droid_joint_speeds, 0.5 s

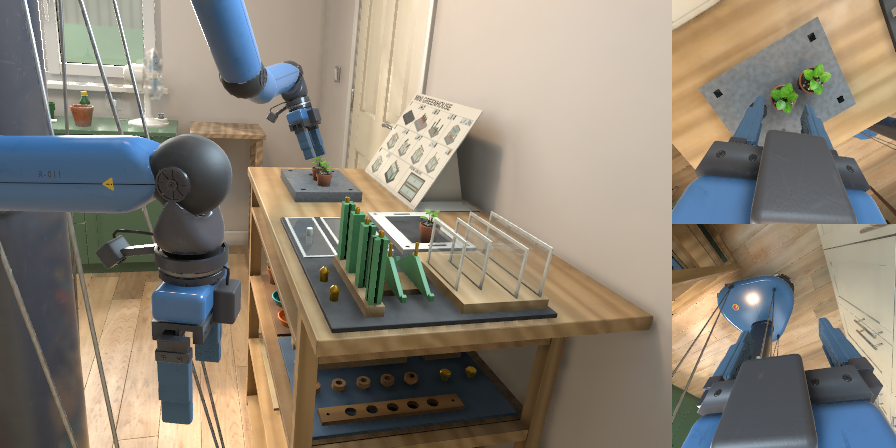R joints 7 -34 131 0 -96 -7, 225 -235 45, 0 0 -100, 0 -100 0, 94. L joints 80 35 60 25 -100 -99, 264 726 102, 39 -17 -91, -38 -92 1, 54. Torso joints 831. Base. Camera 374 -694 393, -2 94 -33, 100 5 8

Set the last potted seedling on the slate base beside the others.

[0.00, 0.00, 0.00, 0.00, 0.00, 0.00, 0.00, -0.08, -0.14, 0.51, 0.00, -0.26, 0.32, 0.38, 0.000, 0.000, 0.000, 0.000]
